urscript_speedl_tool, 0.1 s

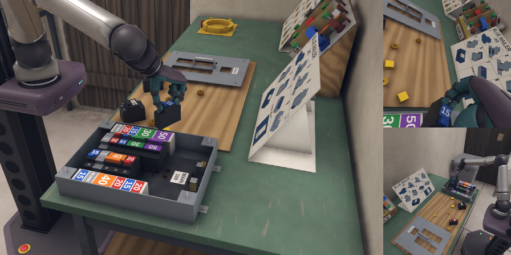R -61 491 835, 1 100 0, 71 -1 70, 36, tips 15 21 124, 23 73 125, 6 72 125, -11 43 57, -22 41 52. Base. Camera 672, 0 56 83, 100 -1 0

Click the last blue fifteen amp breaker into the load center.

speedl(in_tool([-0.039, -0.284, 0.041, -0.03, 0.00, -0.94]), a=5)
rq_move(198)
set_thumb([0.000, 0.000, 0.000])
set_index([0.000, 0.000, 0.000])
set_middle([0.000, 0.000, 0.000])
set_ring([0.000, 0.000, 0.000])
set_little([0.000, 0.000, 0.000])
set_base([0.000, 0.000, 0.00])
